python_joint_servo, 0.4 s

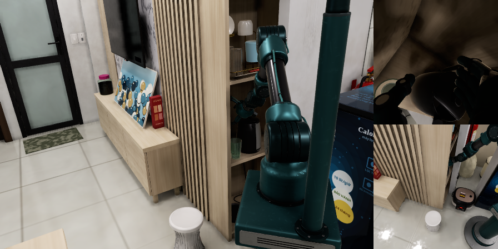R joints 78 51 105 -20 -21 23, 283 -692 781, 46 -61 -64, -31 -79 52, 74, tips 0 -47 144, 35 44 146, 12 44 147, -12 45 147, -35 44 147. Camera 30 907 1435, 30 -87 -39, -95 -30 -7
arm.servo_j([1.355, 0.882, 1.826, -0.354, -0.367, 0.393])
arm.gripper.move(0.074)
arm.move_thumb(0.000, -0.047, 0.144)
arm.move_index(0.035, 0.044, 0.146)
arm.move_middle(0.012, 0.044, 0.147)
arm.move_ring(-0.012, 0.045, 0.147)
arm.move_little(-0.035, 0.044, 0.147)

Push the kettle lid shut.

arm.servo_j([1.328, 0.903, 1.816, -0.285, -0.329, 0.494])
arm.gripper.move(0.073)
arm.move_index(0.035, 0.045, 0.146)
arm.move_middle(0.012, 0.044, 0.146)
arm.move_little(-0.035, 0.045, 0.147)
